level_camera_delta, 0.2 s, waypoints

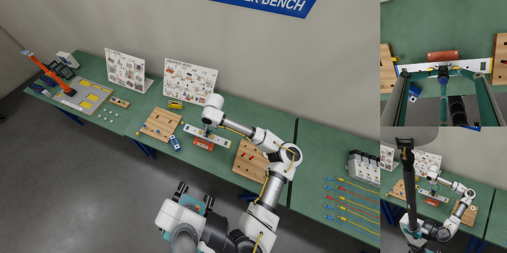R 108 817 397, -1 100 0, 52 0 -85, 26, tips 0 -20 199, 16 9 199, -17 10 199. Base. Camera 974, 0 88 47, 100 0 0

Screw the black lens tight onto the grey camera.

R500501500500571500486t500510498i488493496m513492495 B500499500
